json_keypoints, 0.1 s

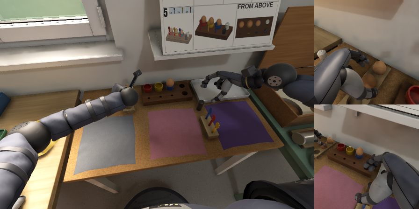R 470 -291 193, 2 48 -88, 99 8 7, 66, tips 15 6 124, 24 87 125, 6 87 125, -10 40 66, -21 39 60. L 651 59 72, 51 -26 -82, -57 -81 -10, 63, tips 15 -8 124, 24 -86 126, 6 -86 125, -10 -40 66, -21 -39 60. Base. Head -10 52. Camera 124 -13 610, 61 -11 -79, -17 -98 0
{"right": {"points": [467.4, -347.8, 298.9, 427.4, -294.4, 190.3, 512.5, -287.2, 196.3], "thumb": [15.2, 6.5, 124.2], "index": [24.2, 87.1, 125.2], "middle": [6.2, 87.1, 125.2], "ring": [-9.5, 40.4, 65.8], "little": [-20.9, 39.1, 59.9]}, "left": {"points": [590.2, 89.7, 170.4, 627.5, 25.3, 67.6, 674.9, 92.7, 75.9], "thumb": [15.0, -7.9, 124.3], "index": [23.8, -85.8, 125.6], "middle": [6.5, -85.5, 125.4], "ring": [-9.9, -40.0, 66.0], "little": [-21.0, -38.9, 59.5]}, "base": [0.0, 0.0, 0.000], "head": [-0.174, 0.908]}

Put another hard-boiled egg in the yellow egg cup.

{"right": {"points": [467.5, -348.1, 298.8, 427.7, -294.6, 190.3, 512.4, -287.4, 196.2], "thumb": [15.3, 7.4, 124.2], "index": [24.1, 87.3, 125.2], "middle": [6.2, 87.2, 125.3], "ring": [-9.6, 40.0, 65.1], "little": [-20.6, 39.1, 60.0]}, "left": {"points": [591.1, 91.1, 157.2, 628.2, 26.6, 54.3, 675.9, 94.3, 62.8], "thumb": [14.6, -7.5, 124.4], "index": [23.8, -86.0, 125.5], "middle": [6.4, -85.7, 125.5], "ring": [-10.0, -39.9, 66.0], "little": [-20.8, -39.4, 59.3]}}
